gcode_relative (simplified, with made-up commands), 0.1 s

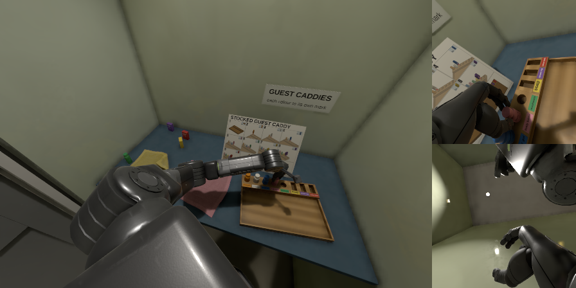R 242 -261 443, 83 -10 55, -52 23 82, 50, tips 15 14 124, 24 79 125, 6 80 125, -10 40 66, -22 39 59. L 544 167 82, 1 -1 -100, -100 3 -1, 21, tips 15 -26 125, 25 -62 126, 7 -61 126, -10 -43 56, -22 -41 51. Base. Head 48 43. Camera 45 62 688, 49 55 -68, 74 -67 0

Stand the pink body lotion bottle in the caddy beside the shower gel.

T2 G91 G1 X-0.3 Y-0.4 Z1.8 A0.0 B0.0 C0.0 S38.7
T2 M100 (thumb) 0.0 5.0 -0.5
T2 M100 (index) -0.5 -6.2 -0.5
T2 M100 (middle) 0.0 -7.0 -0.5
T2 M100 (ring) 0.1 1.1 3.1
T2 M100 (little) -0.7 0.6 2.8
